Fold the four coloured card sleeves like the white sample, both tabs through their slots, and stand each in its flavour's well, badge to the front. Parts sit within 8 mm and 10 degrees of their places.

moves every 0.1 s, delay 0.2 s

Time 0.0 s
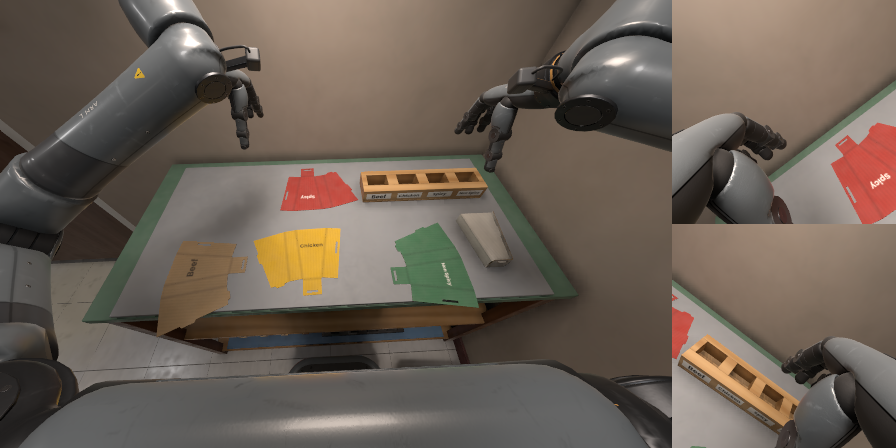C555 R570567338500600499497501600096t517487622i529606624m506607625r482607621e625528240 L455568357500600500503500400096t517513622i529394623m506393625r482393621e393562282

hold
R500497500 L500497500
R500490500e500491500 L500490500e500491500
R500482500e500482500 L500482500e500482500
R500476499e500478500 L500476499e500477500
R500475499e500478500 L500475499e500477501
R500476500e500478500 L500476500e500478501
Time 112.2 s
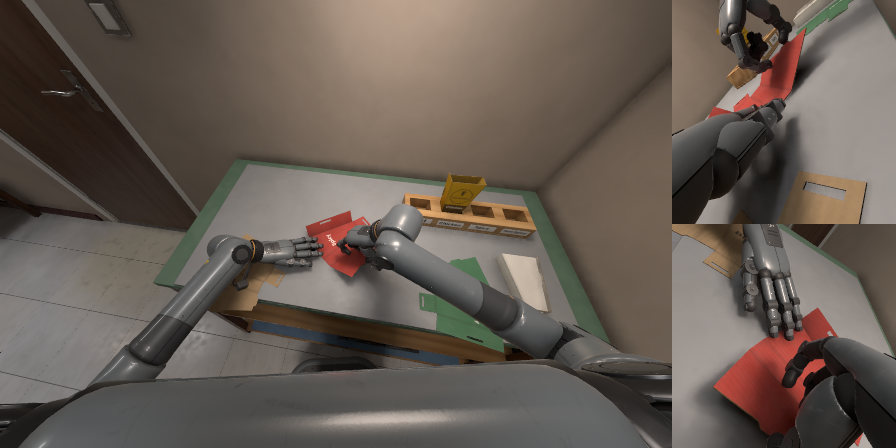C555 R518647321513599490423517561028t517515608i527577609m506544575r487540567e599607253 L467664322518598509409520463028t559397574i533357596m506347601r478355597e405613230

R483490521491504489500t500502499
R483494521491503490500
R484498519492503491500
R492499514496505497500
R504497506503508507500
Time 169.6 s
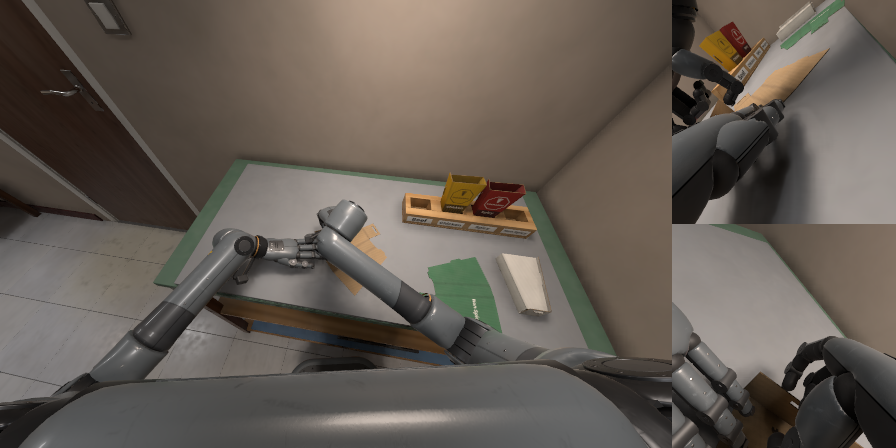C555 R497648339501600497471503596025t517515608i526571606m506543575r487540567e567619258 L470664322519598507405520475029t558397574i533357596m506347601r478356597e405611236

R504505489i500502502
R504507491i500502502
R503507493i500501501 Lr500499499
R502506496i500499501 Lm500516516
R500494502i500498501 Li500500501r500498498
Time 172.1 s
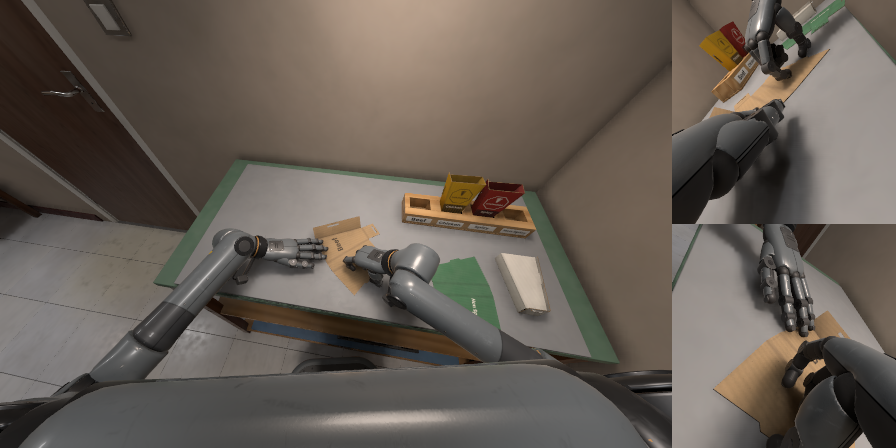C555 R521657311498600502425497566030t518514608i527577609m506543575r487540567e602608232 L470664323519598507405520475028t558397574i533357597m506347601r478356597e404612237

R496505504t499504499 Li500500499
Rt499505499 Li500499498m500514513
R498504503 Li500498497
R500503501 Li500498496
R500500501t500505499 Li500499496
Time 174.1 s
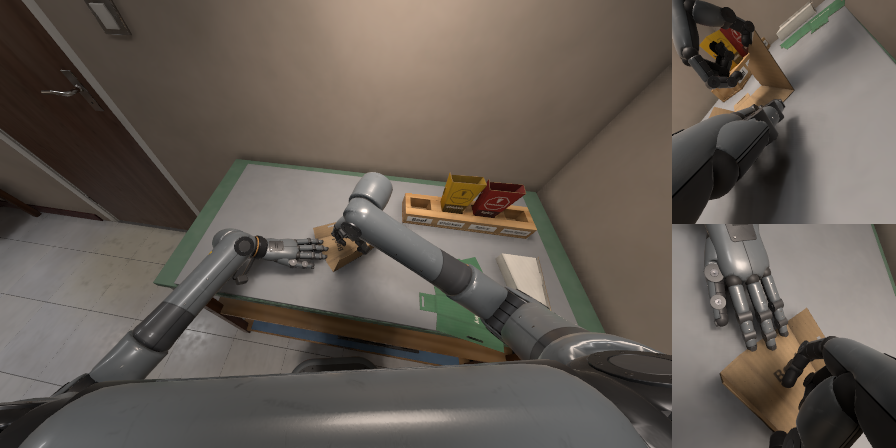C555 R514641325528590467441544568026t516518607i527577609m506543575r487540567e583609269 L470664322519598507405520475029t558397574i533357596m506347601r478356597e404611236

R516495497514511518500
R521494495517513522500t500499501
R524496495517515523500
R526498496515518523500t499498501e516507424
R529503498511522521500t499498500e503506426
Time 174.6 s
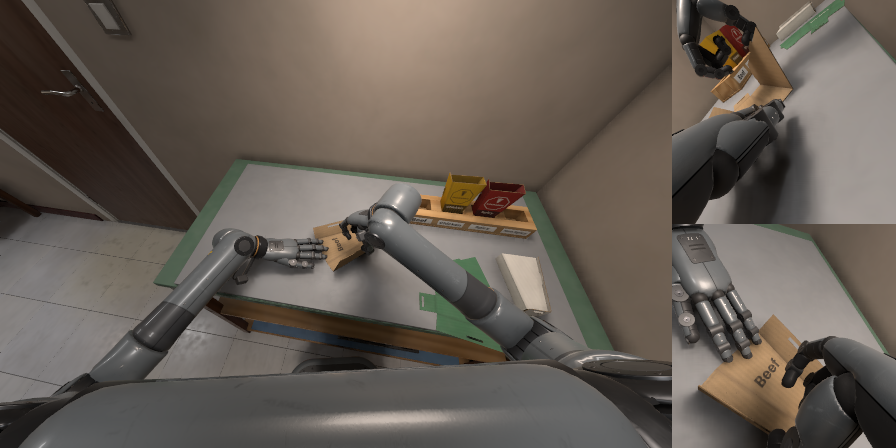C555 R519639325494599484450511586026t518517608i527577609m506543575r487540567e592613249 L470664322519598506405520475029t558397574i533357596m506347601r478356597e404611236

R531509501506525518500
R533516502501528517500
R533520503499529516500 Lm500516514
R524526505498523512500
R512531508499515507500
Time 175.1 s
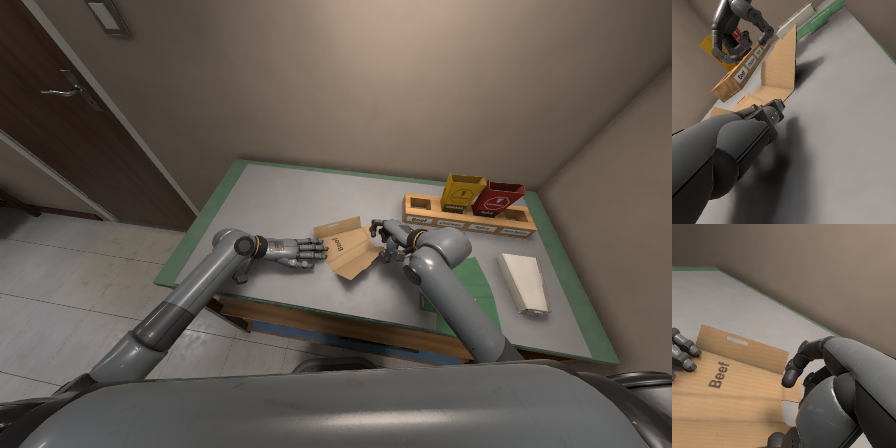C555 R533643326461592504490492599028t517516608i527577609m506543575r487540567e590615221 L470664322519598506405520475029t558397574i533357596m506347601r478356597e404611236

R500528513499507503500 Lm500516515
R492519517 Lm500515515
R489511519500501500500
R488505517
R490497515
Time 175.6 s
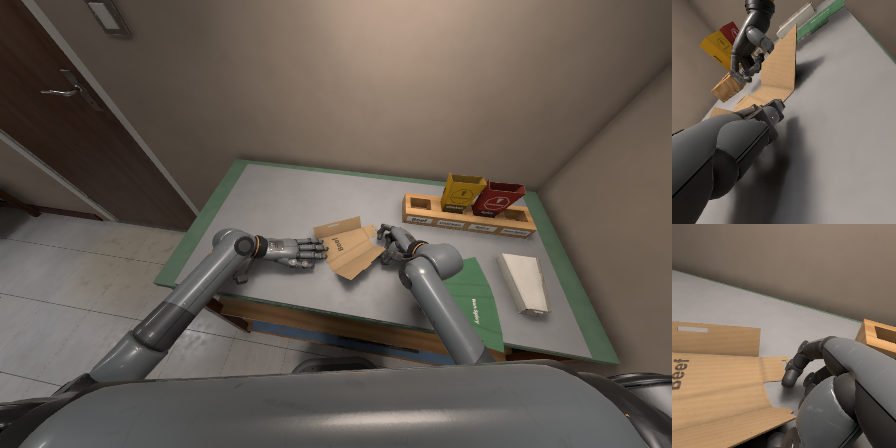C555 R535655333454588511510493599028t517516608i527577609m506543575r487540567e579619217 L470664322519598506405520475029t558397574i533357596m506347601r478356597e404611236

R492490513
R493487511 Lm500515514
R494488510
R494489510
R493492511 Lm500515514
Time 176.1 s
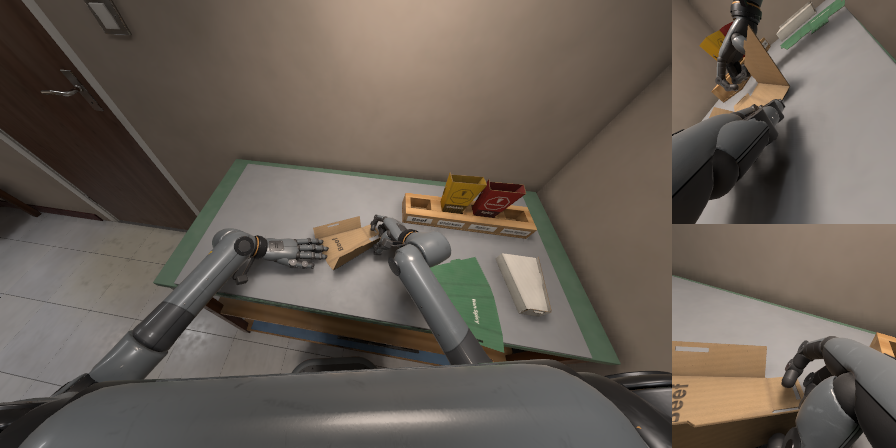C555 R531651339454588511510493599028t517515608i527577609m506543575r487540567e576621223 L470664322519598507405520475029t558397574i533357596m506347601r478356597e404611236

R490494516t501501500
R488497520 Lm499516514
R488497519
R489497516
R492496514
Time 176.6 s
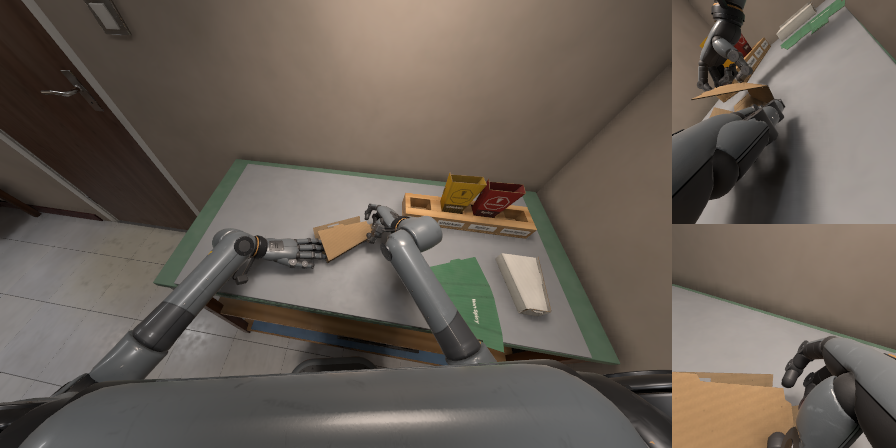C555 R526647346454588511510493599028t518516608i527577609m506543575r487540567e574622232 L470664322519598507405520475029t558397574i533357596m506347601r478356597e404612236

R494495512500499499500
R495495511
R495497509500498498500
R494501507498491493500
R493505504495481486500t500500499
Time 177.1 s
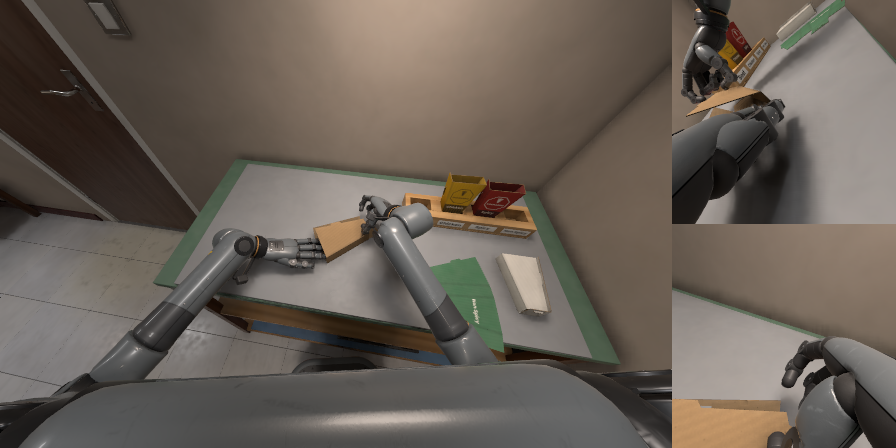C555 R522645353455589510509493599027t518516608i527577609m506543575r487540567e571622240 L470664322519598507405520475029t558397574i533357596m506347601r478356597e404611236

R492507502493474481500
R491508500494469478500 Lm499515514
R490507499496467478500
R490505498498465480500t500499500
R491503496500465485500
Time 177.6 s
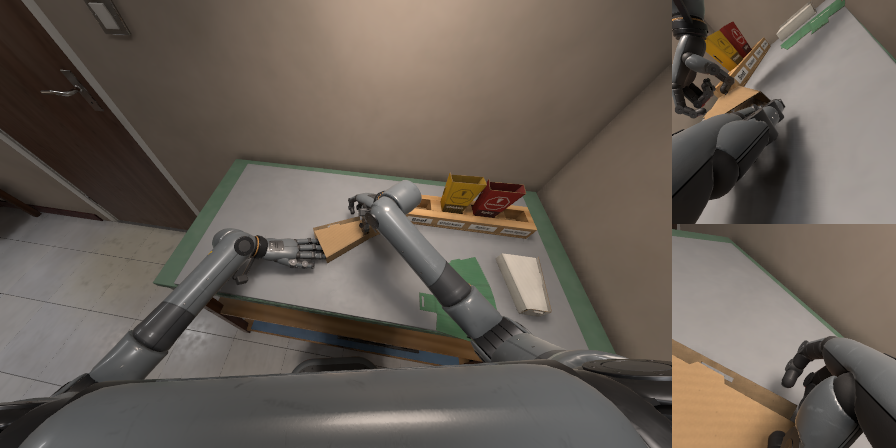C555 R519648353485598489466506594027t518517607i527577609m506543575r487540567e579617257 L470664322519598507405520475029t558397574i533357596m506347601r478356597e404611236

R493502496502469490500
R496501497502479495500
Rt499499500
hold
hold
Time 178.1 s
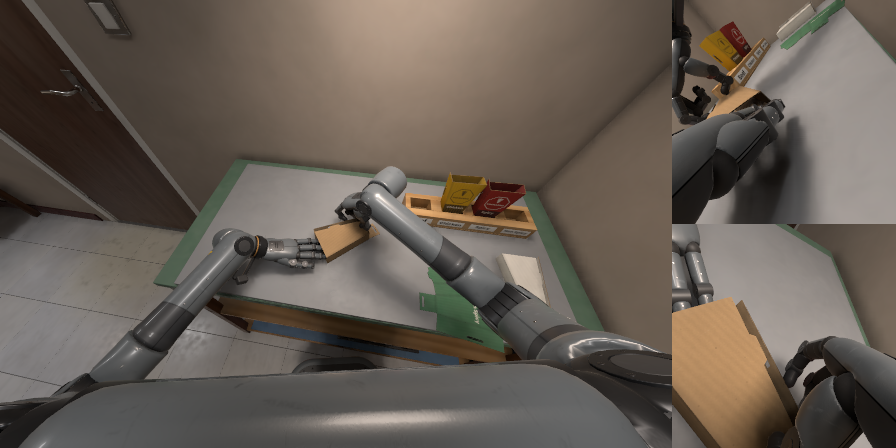C555 R517649351512599490426516566028t518516607i527577609m506543575r487540567e583608271 L470664322519598506405520475029t558397574i533357596m506347601r478356597e404611236

R499503501 Lm499515515
R499504501500499500500t500499500
R499504499500494500500
R499502498500489500500 Lm499515514
R499501498500486500500 Lm499514514
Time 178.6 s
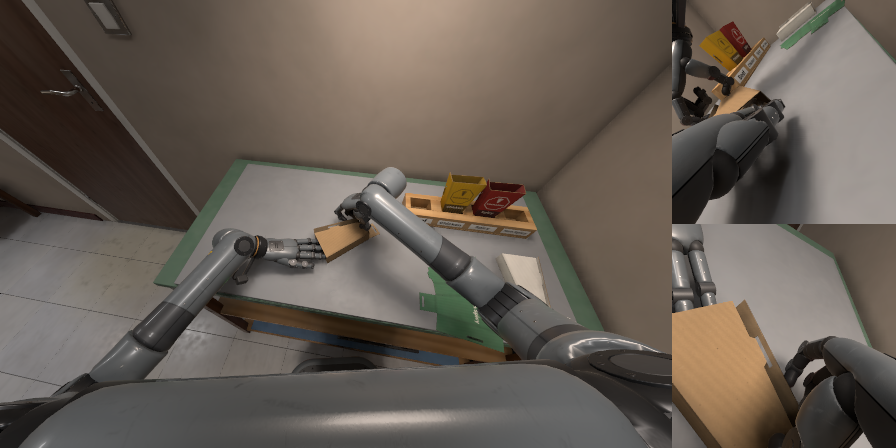C555 R517650351512599490425516565028t517515608i527577609m506543575r487540567e583608271 L470664322519598507405520475029t558397574i533357596m506347601r478356597e404611236

R499501498500486500500
R499501498499488500500 Lm499514513
R499502498499490500500t501500500 Lm499514514
R499503499500493500500 Lm499514513
R499504499500495500500 Lm499514513
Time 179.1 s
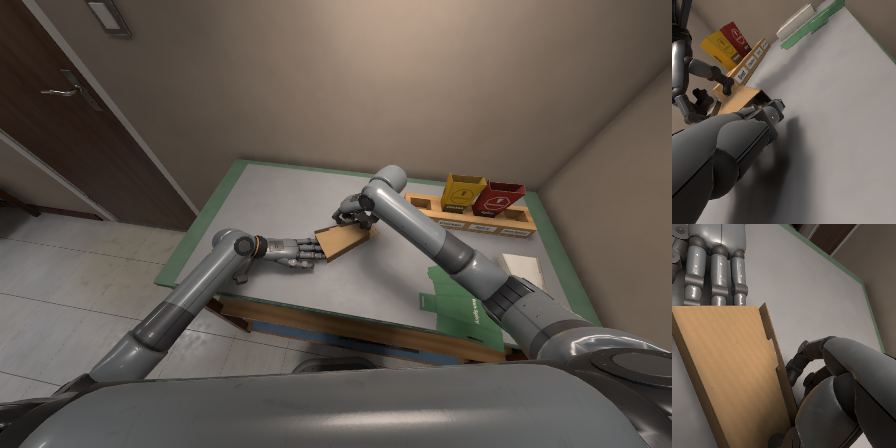C555 R516650349514599493412516545028t517515608i527577609m506543575r487540567e584606274 L470664322519598507405520475029t558397574i533357596m506347601r478356597e405611236

R500504499500496500500 Lm499514513
R500505499499497500500t500501500 Lm499516514
R499506499499497500500 Lm499516514
R499506499500496501500 Lm499516514
R499505499500496501500t499500500 Lm499516514
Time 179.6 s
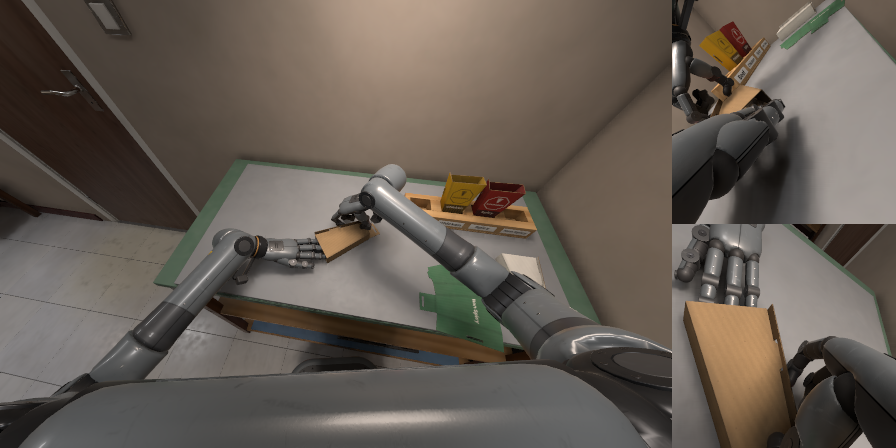C555 R516650349515599494409516538028t518516608i527577609m506543575r487540567e585605275 L470664322519598507405520475029t558397574i533357596m506347601r478356597e404612236

R499504499500496500500i500499499 Lm499516515
R498502499499496500500 Lm499515514
R499501498499495500500t498500501 Lm499515514
R499500498500495501500 Lm499516515
R499500497500495501500t498500501 Lm499516515
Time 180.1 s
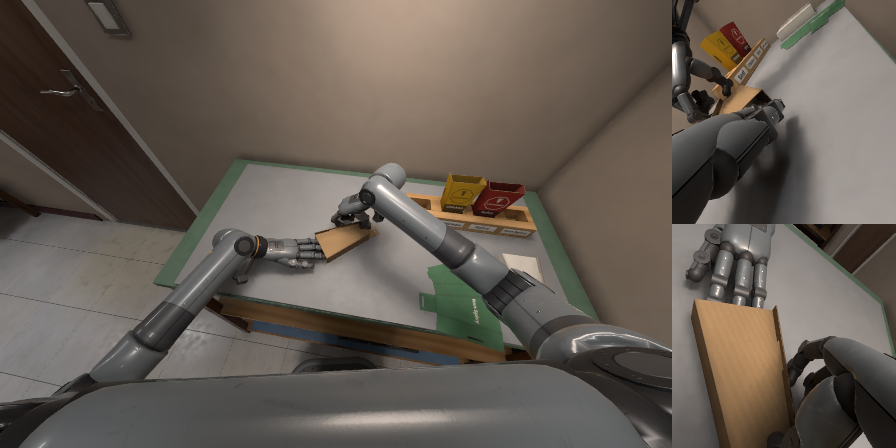C555 R516650349515599495406516531028t518516608i527577609m506543575r487540567e585604276 L470664322519598506405520475029t558397574i533357596m506347601r478356597e405611236

R499500496500495500500i500498500 Lm499516515
R499501497500495500500t499500500 Lm499516515
Rt500500499 Lm499516515
R500502500499500500500t501500499 Lm499515515
R501501501500505500500 Lm499515514
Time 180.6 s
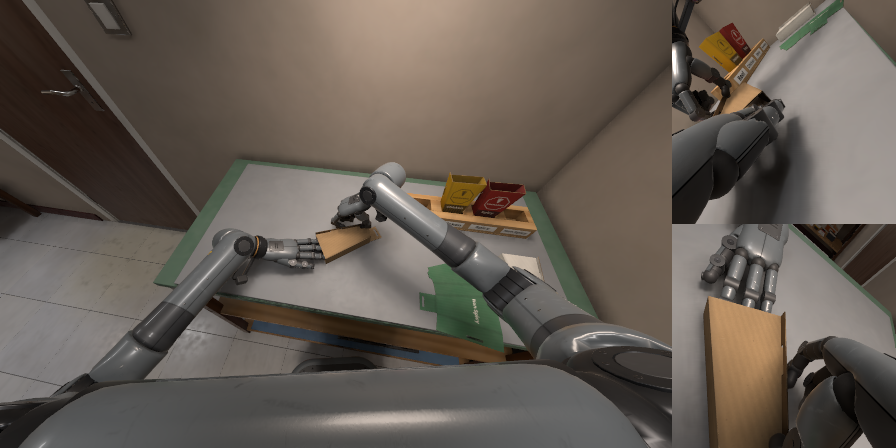C555 R515650348515599497404515524027t516516608i527575608m506543575r487540567e585603277 L470664322519598507405520476028t558397574i533357596m506348602r478356597e404611236

R501500502500510500500t501500500i500501501 Lm499515514
R501500504500512500500 Lm499514514
R501500505500512500500i500501500 Lm499515514
R501500504500513500500 Lm499514513
R501499504500513500500 Lm499514513
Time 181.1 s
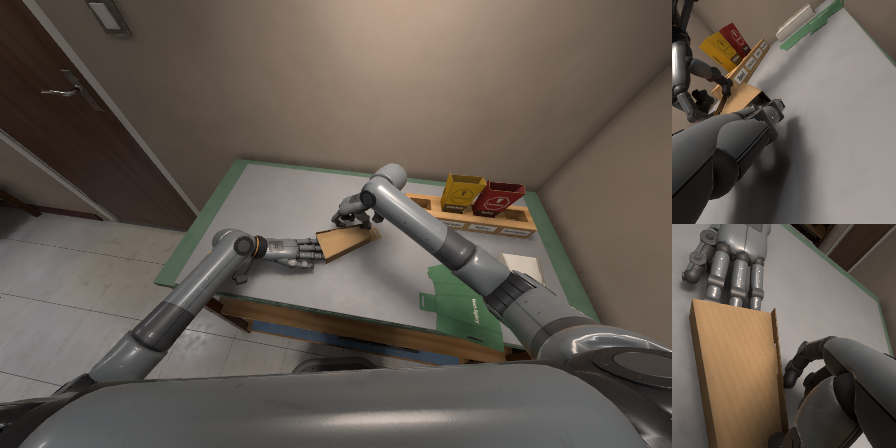C555 R516650349514599494408516537027t517516608i527576609m506543575r487540567e585605275 L470664322519598507405520476029t558397574i533357596m506347602r478356597e404611236

R502499504500512500500 Lm499514513
R501499504500512500500 Lm499515513
R501500502500508500500 Lm499515513
Lm499515513
Lm499515514
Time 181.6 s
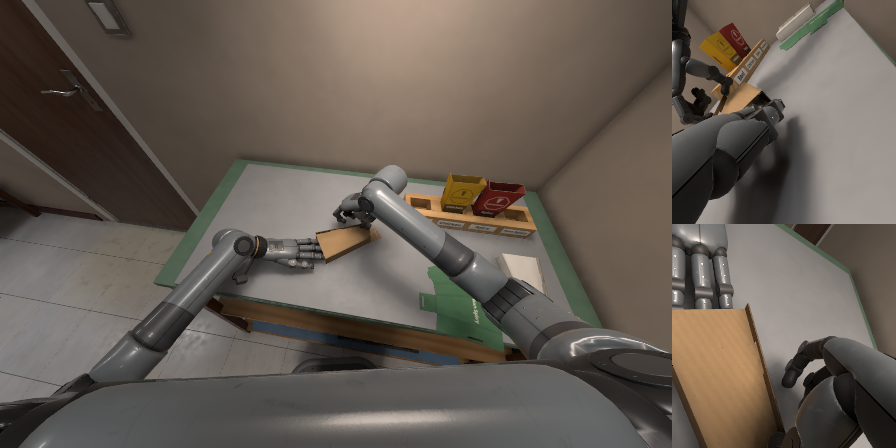C555 R516649350513599491419516557028t517516608i527577609m506543575r487540567e584607273 L470664322519598507405520476029t558397574i533357596m506347601r478356597e404611236

Lm499516514
R500502501 L498506500m499516514
R500505501 L498497500m499516515
R500507501 L498489500m499514514
R500505501 L497490500m499512511
L497496499m499511509
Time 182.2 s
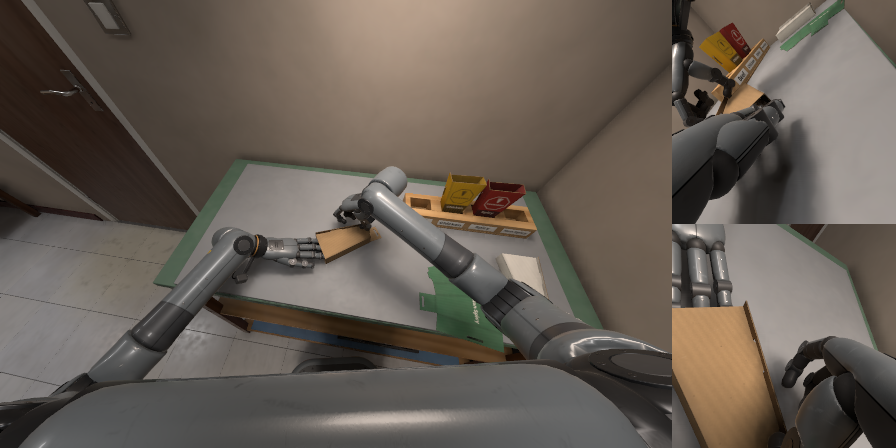C555 R516650350513599491420516557028t517516608i527577609m506543575r487540567e584607272 L470662322518598506405519476026t558397574i533357596m506352606r478356598e404611236

L497499499m499508507r500498498
L495500498m499506505r500498497
L492500497m499504503
L488500496m499502501r500497497
Rt500499501 L485500495m499500500r500499499
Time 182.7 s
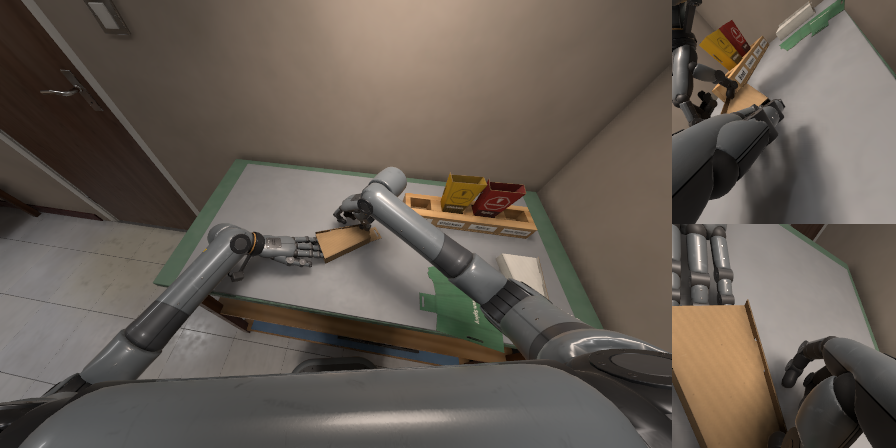C555 R516650350513599491420516557027t517516607i527577609m506543575r487540567e584607272 L468660321516599505405517475024t558397574i533357596m506357612r478357598e402610236

R500502500 L484497494m499498499
R500499500 L485486494m499497498
R501495500500500501500 L489475496500502501500m500491491
R505486500503499504500 L504471502500511502500m500491491
R512479501506498509500 L519473509501521503500
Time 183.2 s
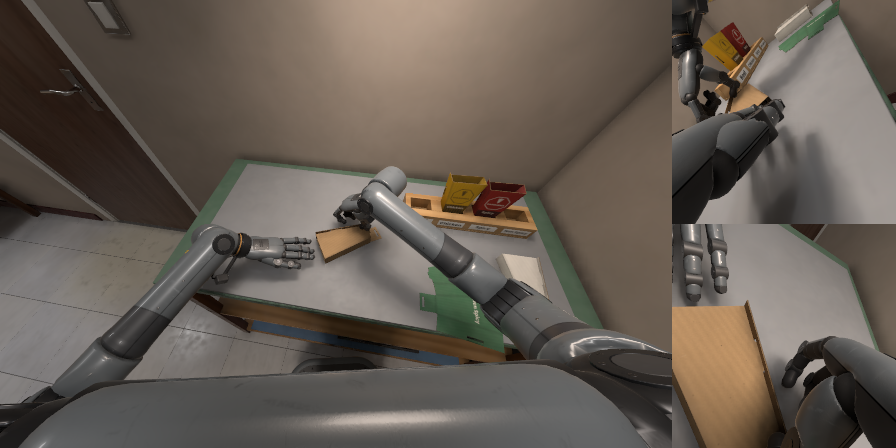C555 R516650350513599491420516557028t517515608i527577609m506543575r487540567e584607272 L460656318515599505404516475025t558397574i533357596m506355610r478356597e398607231

R521478503510498515500 L529480512501528504500m500498497
R530482506512498518500t500500499 L533488514502532504500m500498498
R533496508509498515500 L533491514502534504500m500499499
R532511509506499509500 L532491513502535505500
R524517508 L532491513502534505500
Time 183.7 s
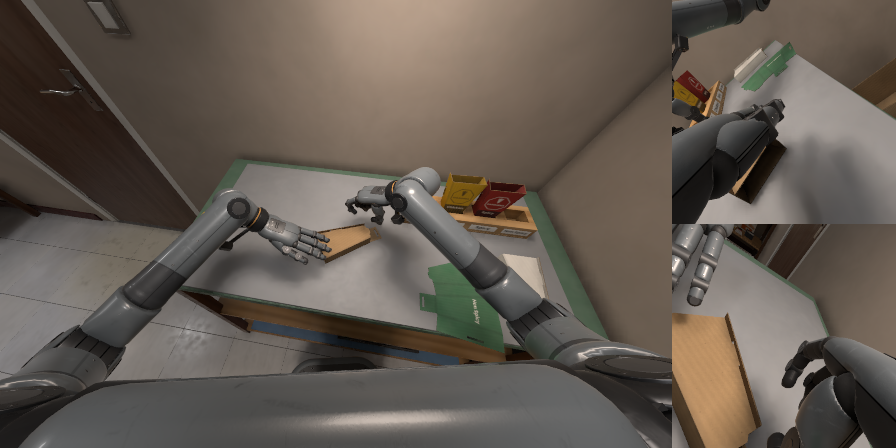C555 R526640352491599506417489555028t517515608i527577609m506543575r487540567e593607263 L472645323510599502403510521029t558397574i533357596m506346601r478356597e399604252

R516515506 L532491514502534504500
R508507504 L532492513502533504500m500501500
R502502501 L531492512502531504500
L527492510502528504500
L522493509501524504500e531476529
